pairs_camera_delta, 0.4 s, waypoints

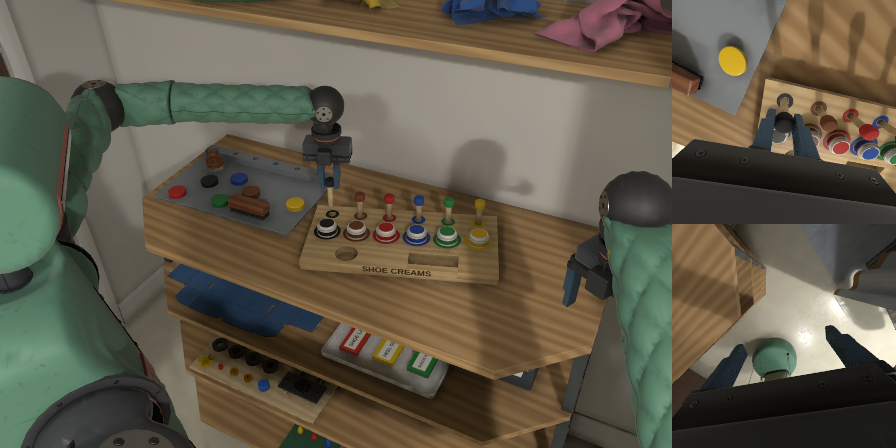R 391 142 923, 5 79 61, 54 49 -68, 110. L -15 -101 1539, 5 79 61, 98 7 -17, 24. Camera 1773, -5 -79 -61

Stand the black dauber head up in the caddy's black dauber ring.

R: position x=-1 y=-1 z=+0 | L: position x=+3 y=+11 z=+1 rotation rx=-0.2 ry=+0.1 rz=+0.0 grip=-4
